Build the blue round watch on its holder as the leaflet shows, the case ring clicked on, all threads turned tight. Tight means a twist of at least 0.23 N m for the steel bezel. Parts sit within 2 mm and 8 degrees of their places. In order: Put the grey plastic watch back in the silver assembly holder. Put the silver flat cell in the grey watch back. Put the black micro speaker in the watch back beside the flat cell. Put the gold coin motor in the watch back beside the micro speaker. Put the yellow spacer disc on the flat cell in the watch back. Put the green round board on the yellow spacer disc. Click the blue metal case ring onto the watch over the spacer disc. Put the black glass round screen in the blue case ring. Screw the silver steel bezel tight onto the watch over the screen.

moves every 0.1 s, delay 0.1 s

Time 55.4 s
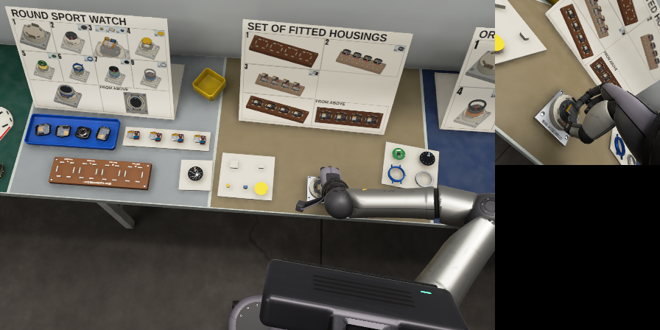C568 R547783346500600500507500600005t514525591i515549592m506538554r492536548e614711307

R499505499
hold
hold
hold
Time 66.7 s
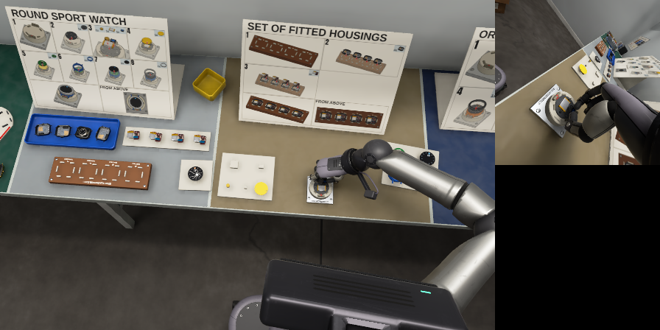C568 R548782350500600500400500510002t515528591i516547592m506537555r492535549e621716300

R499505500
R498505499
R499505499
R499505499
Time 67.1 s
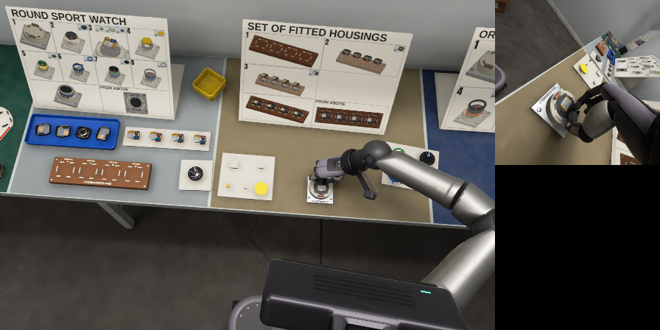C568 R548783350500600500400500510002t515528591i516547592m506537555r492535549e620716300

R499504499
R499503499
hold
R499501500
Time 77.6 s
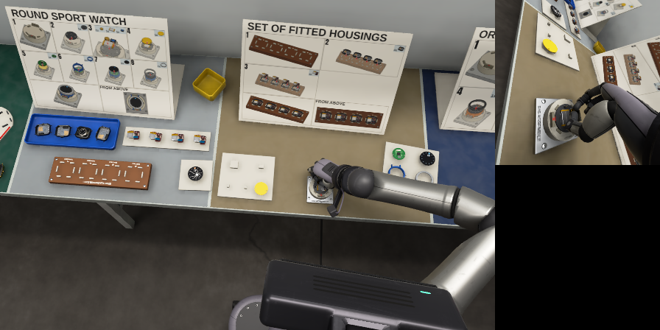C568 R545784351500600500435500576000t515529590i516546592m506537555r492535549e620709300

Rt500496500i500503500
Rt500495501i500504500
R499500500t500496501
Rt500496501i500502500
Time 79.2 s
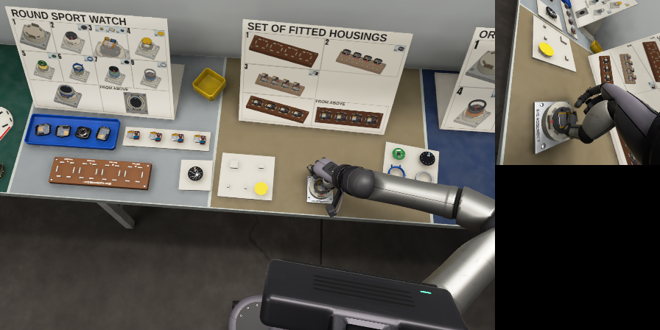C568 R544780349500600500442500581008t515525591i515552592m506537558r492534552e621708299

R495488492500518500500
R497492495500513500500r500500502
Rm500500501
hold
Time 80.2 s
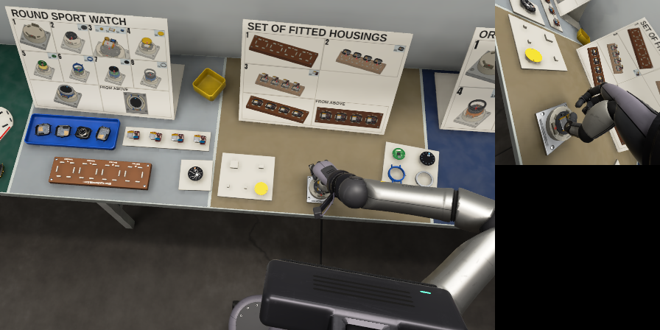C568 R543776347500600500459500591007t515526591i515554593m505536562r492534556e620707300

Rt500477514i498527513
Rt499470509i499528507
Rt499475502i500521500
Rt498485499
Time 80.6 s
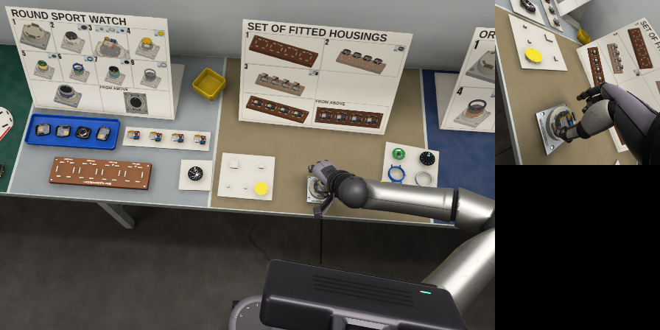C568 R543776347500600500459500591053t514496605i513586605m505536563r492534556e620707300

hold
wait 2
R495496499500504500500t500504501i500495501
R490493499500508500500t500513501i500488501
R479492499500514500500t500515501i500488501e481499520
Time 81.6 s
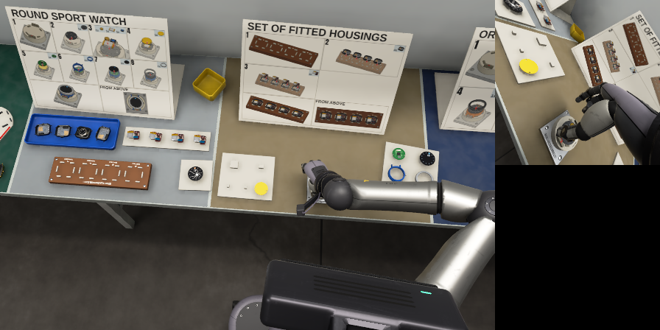C568 R533774347500600499477500597033t513508605i513570605m505536563r492534556e607707312

R434510500501522500500t500503500i500496500e421511540
R440513500501521500500t500503500e424514531
R449514499500521500500t500500499i500498500e433516521
R462515499501519500500t500505499i500493499m500500498r500500499e447516514
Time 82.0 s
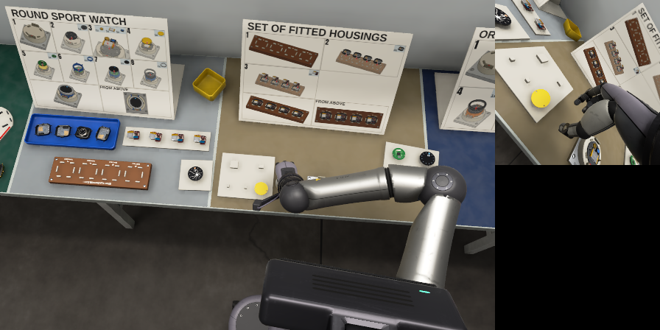C568 R514777347500600500500500600026t513512605i513565605m505536563r492534556e585710323

R475514499501516500500t500501500i500498500m500501500r500500499e462515507
R486509499501511500500t500501500i500501500r499500500
Rm500500501r500500501
Ri500502500
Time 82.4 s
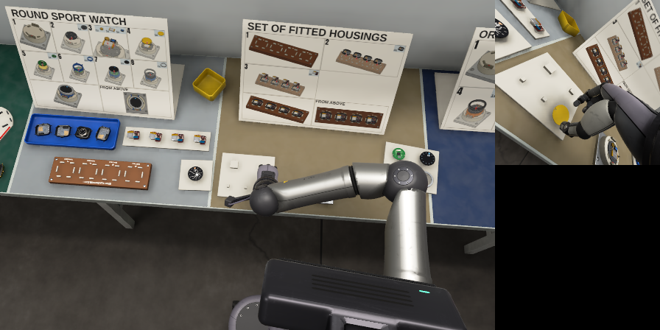C568 R507782347500600500516500599024t513514604i513563605m505537562r491534555e575714325

hold
hold
R499502500
R499505500
R499507499
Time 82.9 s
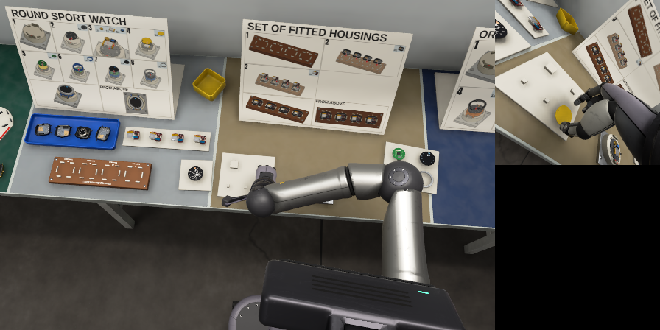C568 R506782347500600500517500598024t513514604i513565605m505537562r492534556e574714325

R500508499
R500507499
R500506500
hold
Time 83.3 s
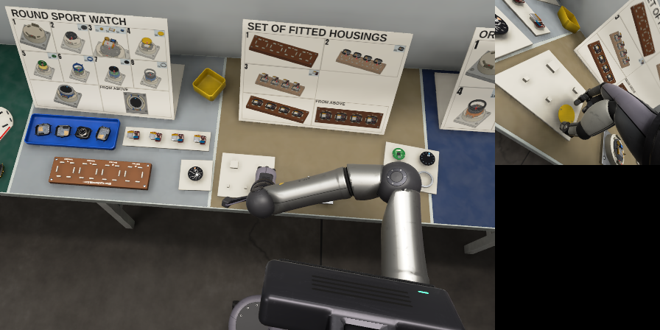C568 R506784347500600500517500598024t513514604i513565605m505537562r492534556e574716325

hold
hold
Rt500504500i500496500
Ri500495500
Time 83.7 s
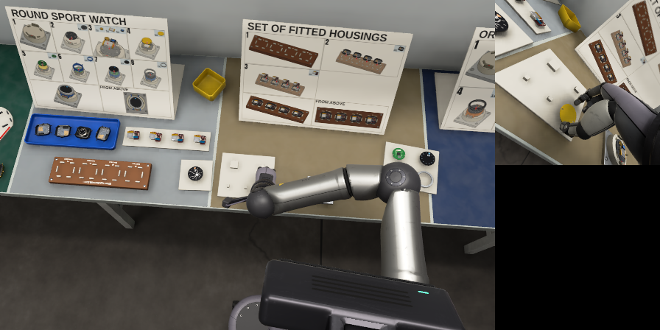C568 R506785347500600500517500598024t513514604i513564605m505537562r492534556e574716325

Rt500504500
Rt500504500i500495500
Ri500495500
Rt500503500i500495500
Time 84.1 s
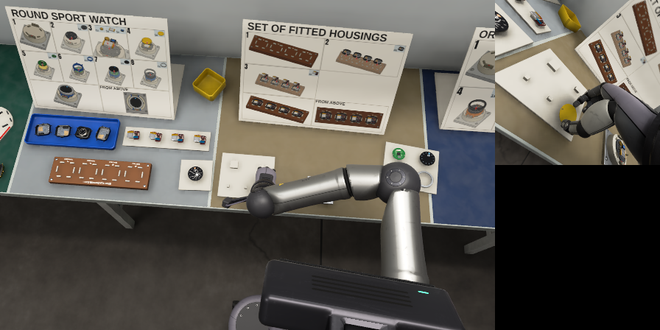C568 R506785347500600500517500599017t513519604i513559605m505536562r492534556e574716325

Rt500501500i500498500
Rt500505499i500495498m500500499r500500498
Rt500508499i501492498m500500497
Ri501493498r500500497
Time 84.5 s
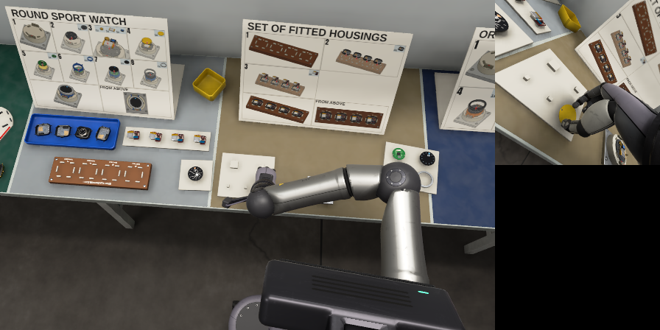C568 R506785347500600500517500599015t513519604i513557605m505536562r492534555e574716325

Rt501508499i501494499m500500497
Rm500500497r500500498
Rr500500498
Rm500500497r500500498
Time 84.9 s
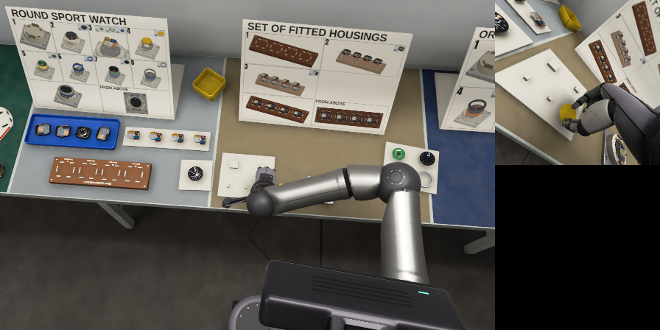C568 R506785347500600500517500599013t513521604i513555605m505537558r492534552e574716325

Rr500500498
hold
R499497499m500500498r500500498
R501493499
R507488499
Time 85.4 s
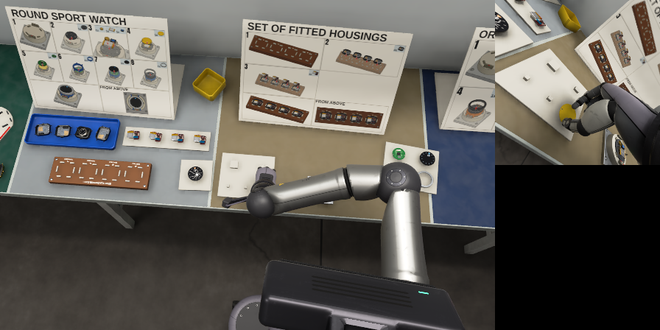C568 R506784347500600500517500599012t513521604i513555605m505537554r492534549e574715325

R515483500500499500500m500501499r500501499
R529481500500497500500e534487494
R542481500500496500500e549487489
R554483500500495500500
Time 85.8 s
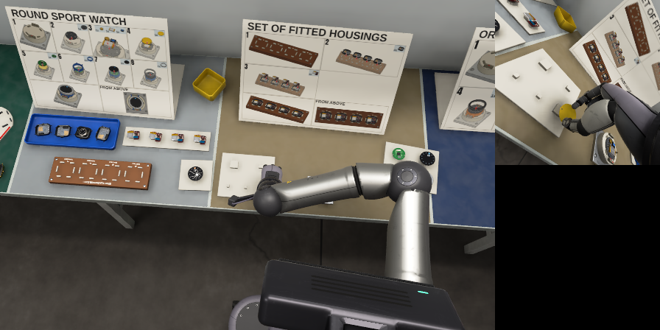C568 R513779347500600500515500599013t513521604i513555605m505538553r492535548e582712323

R562486500500495500500m500500499r500501499
R565489499499495500500
R564491499499495500500
R557496499500495500500e559498463
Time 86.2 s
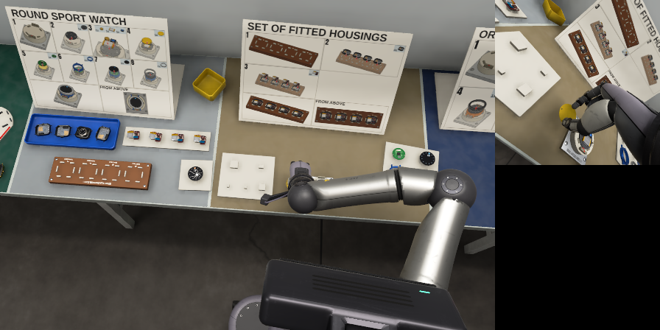C568 R532776348500600500510500600013t513521604i513555605m505538552r492536547e602708315

R548499499500495500500
R535504499500495500500
R523506499500496499500
R512506499
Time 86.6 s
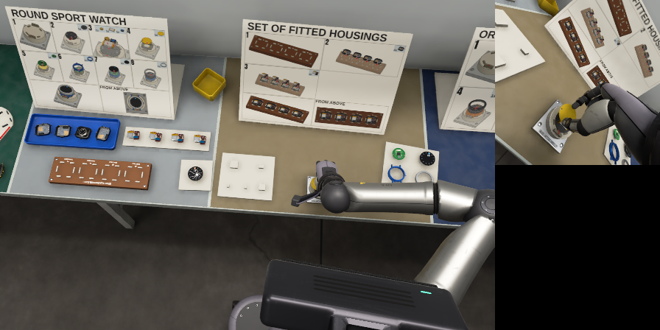C568 R545776347499600500504500600013t513521604i513555605m505538552r492536547e615708306

hold
hold
hold
hold
R500501500
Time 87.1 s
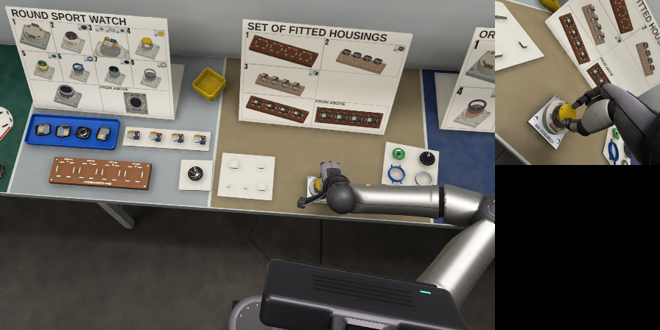C568 R547777347500600500503500600013t513521604i513555605m505538552r492536547e616709305

R500503500
R500505500
R499506500
R499506499
R498505499
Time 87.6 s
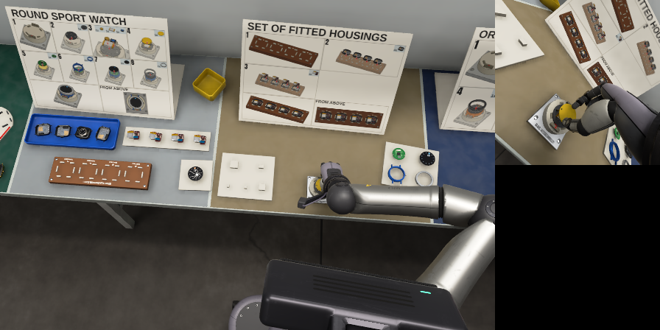C568 R547779348500600500504500600013t513521604i513555605m505538552r492536547e615710305

R499504499
R499503500
R499502500
hold
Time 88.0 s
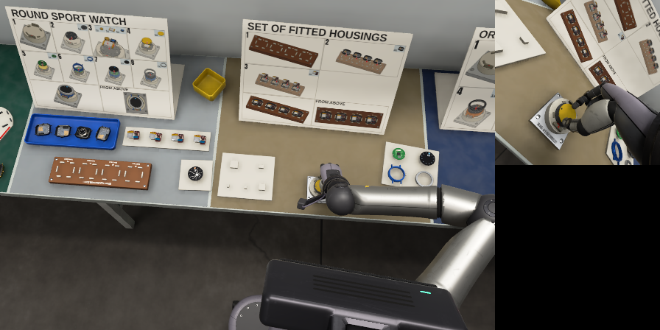C568 R547780347500600500503500600013t513521604i513555605m505538552r492536547e615710305

hold
hold
Rt500504499i500497499m500500502r500500502
Rt500499500i500503500m500500505r500499504
Rt500496500i500507500m500498507r500499504
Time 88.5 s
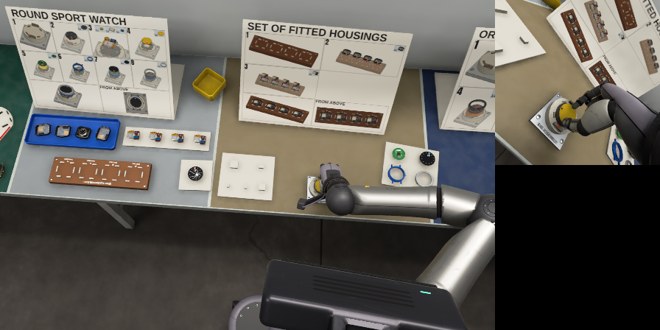C568 R547780347500600500503500600013t513521604i513555605m505537554r492535549e615710306

Rt500495500m500499508r500499505
Rt499495500i499506500m500500505r500499505
Rt500497500i500502500m500501503
Rt500499500i500501500
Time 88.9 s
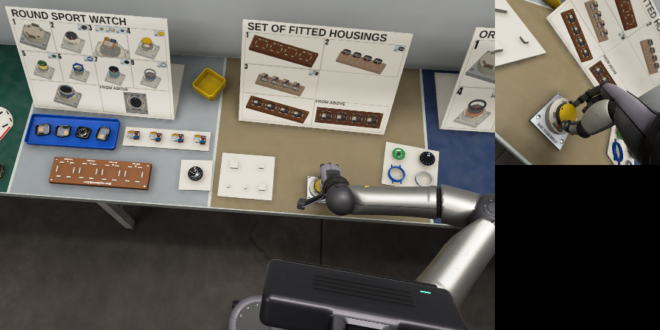C568 R547780348500600500503500600021t513516604i513563605m505537562r492534555e615710306

hold
hold
R499497499
R500493500t500498500i500502500
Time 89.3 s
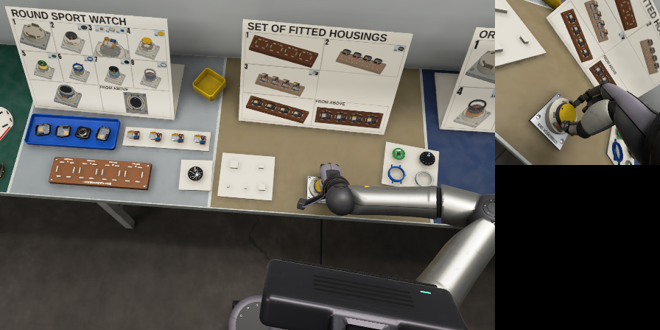C568 R547780347500600500503500600021t513516604i513563605m505537562r492534555e615710306

R505489502
R512486506
R525487511500499500500
R537490516500498500500
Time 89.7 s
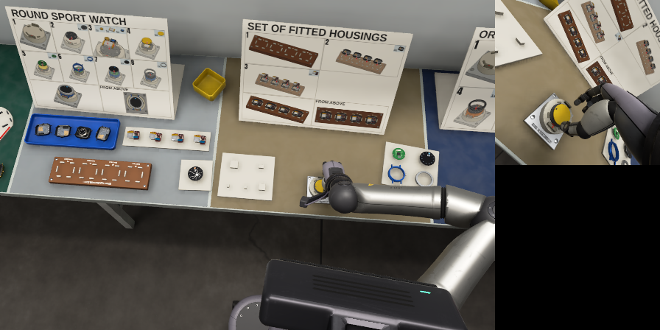C568 R550777349500600500503500600024t512514604i513564605m505537562r492534555e618709303

R549494522500497500500
R556497525500497500500
R560499528500497500500e525508464
R562501528500497500500
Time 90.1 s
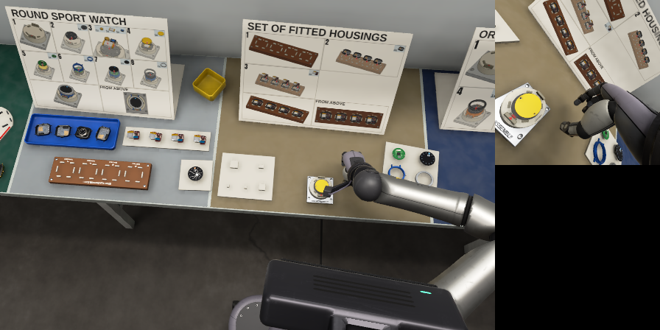C568 R566776356500600500500500600024t512514604i513564605m505537562r492534555e626709292

R563503528500497500500
R564504528501497500500
R562505527501497500500
R559507526501497500500
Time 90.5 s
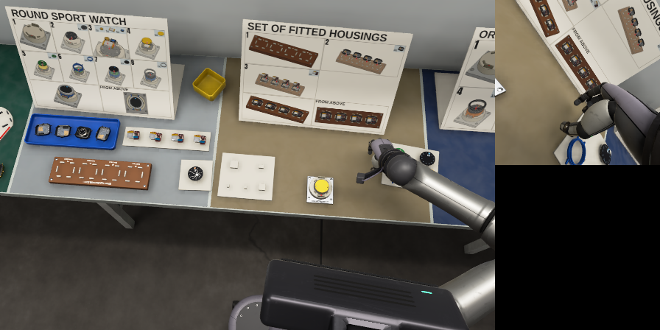C568 R585777365500600500497500600024t512514604i513564605m505537562r492534555e631711285

R551508523501497500500
R543509519501497500500
R531509514500497499500
R521509509
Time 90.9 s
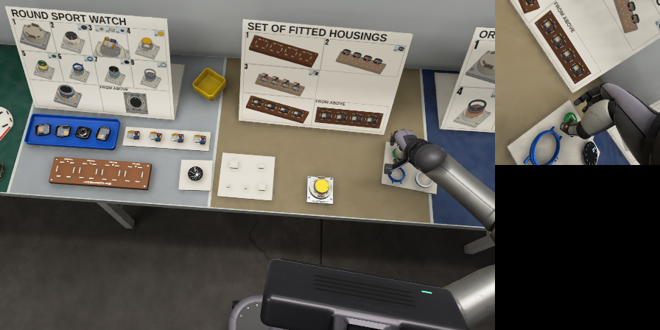C568 R600780371499600500493500600024t512514604i513564605m505537562r492534555e631712283

R511506505500498499500
hold
hold
R500500500
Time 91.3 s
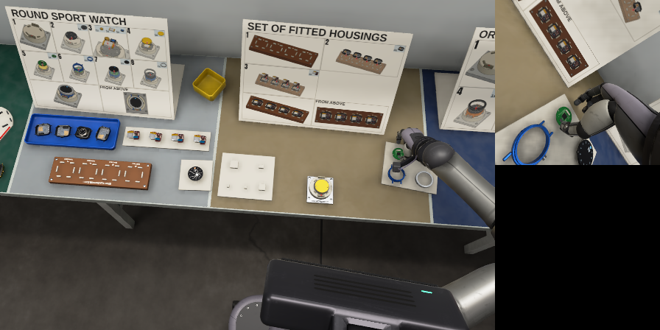C568 R603782372500600500492500600024t512514604i513564605m505537562r492534555e631712284

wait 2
R499502499500501500500e501506498
R499505498500502500500
R500507498
R500507499
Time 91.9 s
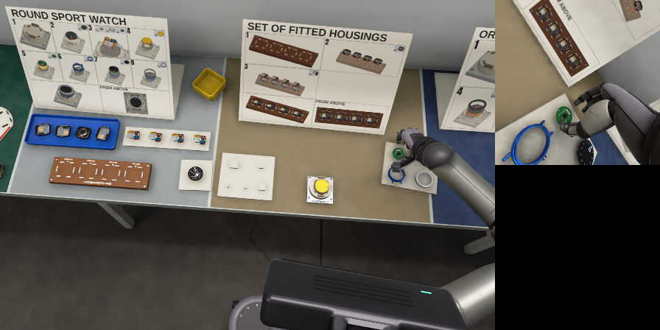C568 R603783372500600500493500600024t512514604i513564605m505537562r492534555e631713284

R500506499
R499505500
R499503500
hold
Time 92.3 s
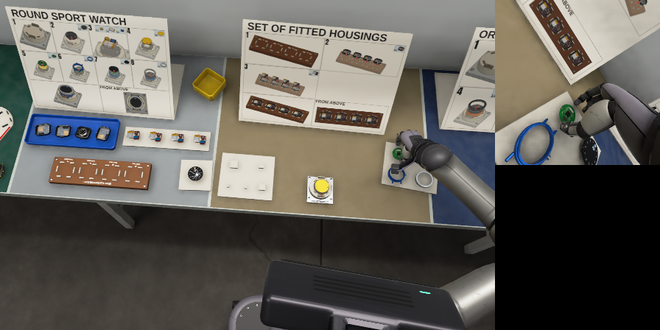C568 R603785372500600500493500600024t512514604i513564605m505537562r492534555e631714284

hold
Rt500505500i500497500
Ri500496500
Rt500505500i500496500
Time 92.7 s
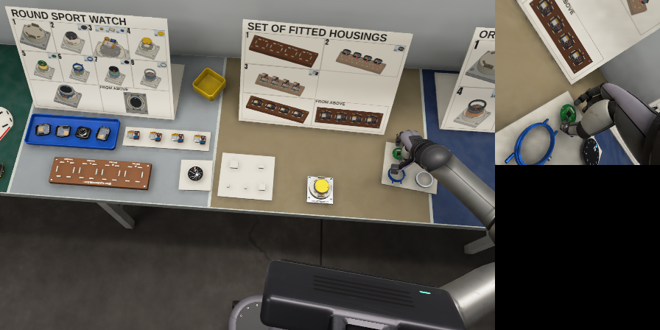C568 R603785372500600500493500600021t513516604i513563605m505537562r492534555e631714284

Rt500504500i500496500
Rt500504500i500496500
Rt500499500i499500500
Rt500505499i500496499m500500499r500500499
Rt501509498i501492498m500500497r500500497
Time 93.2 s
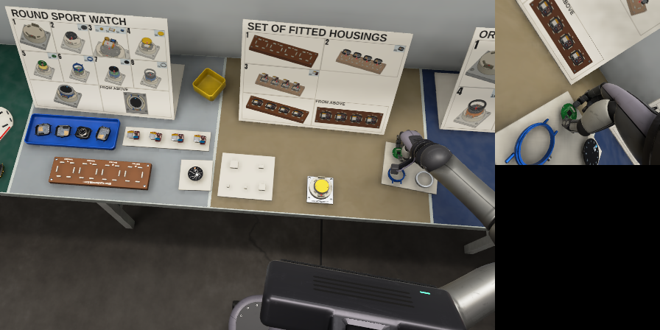C568 R603785372500600500493500600015t513520604i513559605m505537562r492534555e631714284

hold
Ri501494499m500500497
Rm500500497r500500498
Rr500500498
Rm500500497r500500498
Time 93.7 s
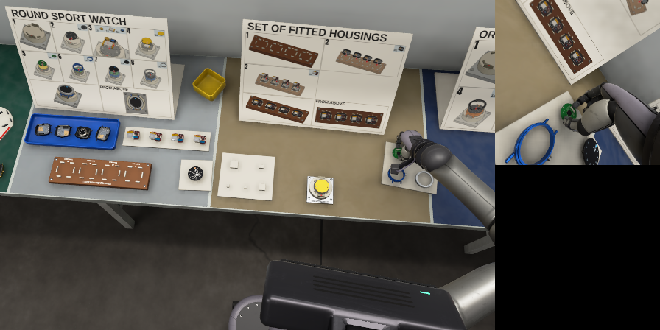C568 R603785372500600500493500600011t513523604i513557605m505537558r492534552e631714284

hold
Rm500500498r500500498
Rm500500498
R499497499
R498493499m500501498r500501498
R492488496
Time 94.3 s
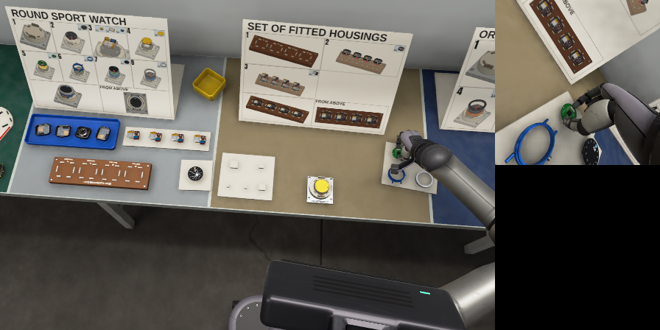C568 R603785372500600500493500600011t513523604i513557605m505537554r492534549e631714284

R484484493
R471483487
R460484482500499500500r500501499
R450485478
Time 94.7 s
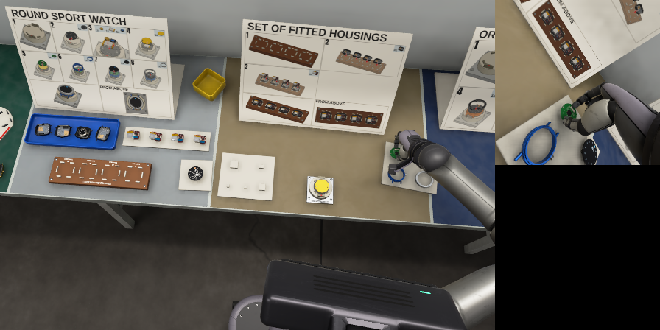C568 R598781370500600500493500600012t513523604i513557605m505538553r492535547e631713283

R443487474
R439489472
R436490471500499500500
R435492471
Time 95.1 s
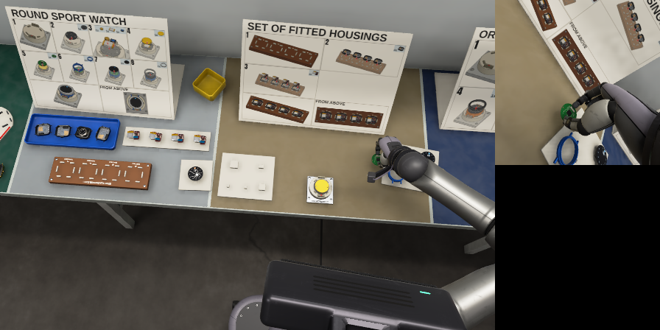C568 R581777362500600500493500600012t513523604i513557605m505538553r492536547e630711285

R436493471
R438495472500499500500e482497529
R441497473e478497532
R448500476
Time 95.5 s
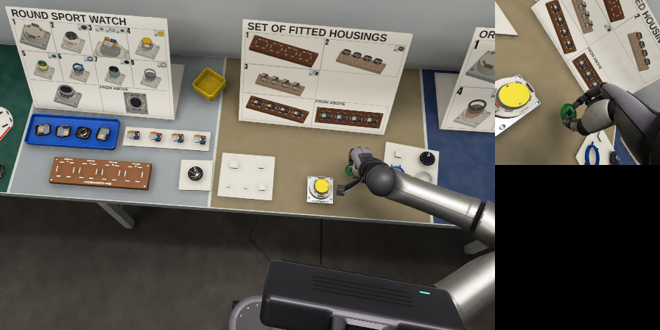C568 R562775354500600500492500600012t513523604i513557605m505538553r492536547e625709294

R456502479500499500500
R467504485
R477506489
R487505494
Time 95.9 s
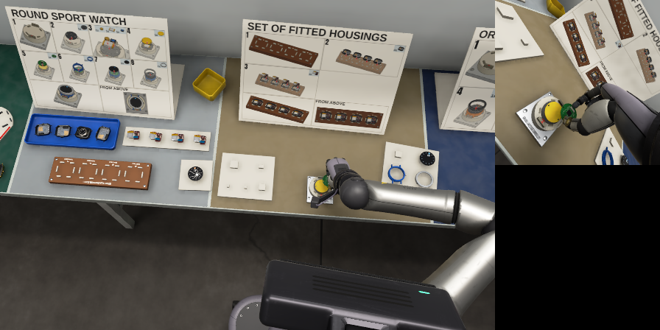C568 R549776348500600500491500600012t513523604i513557605m505538553r492536547e619709301

hold
hold
hold
hold
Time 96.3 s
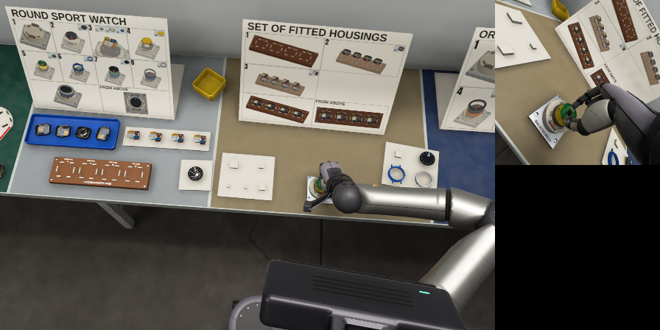C568 R547777347500600500491500600012t513523604i513557605m505538553r492536547e618709302

R499501499
R499504499
R499505499
R499506500
R499506500
